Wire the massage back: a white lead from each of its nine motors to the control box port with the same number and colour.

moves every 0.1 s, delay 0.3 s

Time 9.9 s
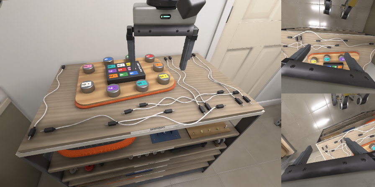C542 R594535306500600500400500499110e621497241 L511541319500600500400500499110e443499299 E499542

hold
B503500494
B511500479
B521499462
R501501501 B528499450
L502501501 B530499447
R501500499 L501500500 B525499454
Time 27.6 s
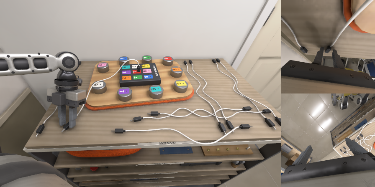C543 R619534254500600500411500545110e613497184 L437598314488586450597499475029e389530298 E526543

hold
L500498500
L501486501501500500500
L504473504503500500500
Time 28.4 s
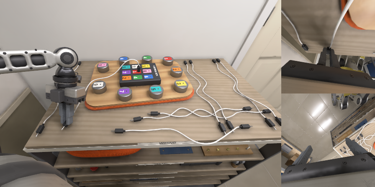C543 R619534254500600500411500545110e613497184 L438590315488587453597500475012e389530297 E526543

L533458528517500496500
L537466532518500496500
L541477535518499496500e523477522
L545486537518499495500e526477522
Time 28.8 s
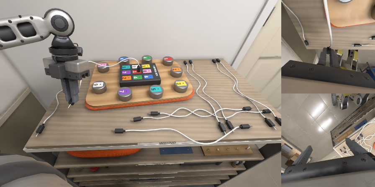C543 R619534254500600500411500545110e613497184 L450570325493596474597500475012e393524303 E526543

L546491539518500495500
L546495540517500496500
L547497540517500496500
L547496540518500495500e533488518
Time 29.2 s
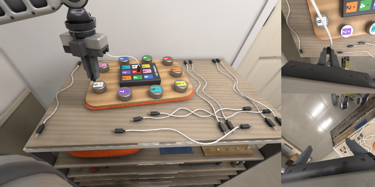C543 R619535254500600500411500545110e613497184 L468561340500600501597500476012e404515313 E526544

L546496541518500495500e534489516
L546496541518500496500e535492515
L547497540517500496500e537495514
L546497540517500496500e538496512
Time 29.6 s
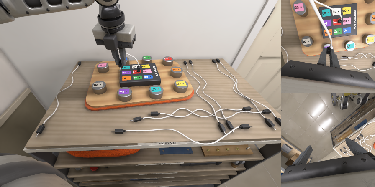C543 R619535254500600500411500545110e613497184 L489558357506596526597500476012e419509321 E526544

L546499541518499495500
L545503540518500495500
L543509538517500496500
L540515536517500496500
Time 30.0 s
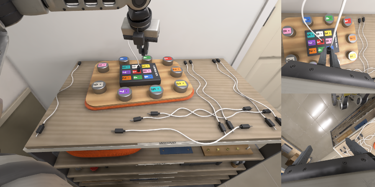C543 R619534254500600500411500545110e613497184 L509556374512586549597500476012e436507326 E526544

L539520534517500496500
L537524533516500496500e539519503
L533524530514500497500
L528520526513500498500
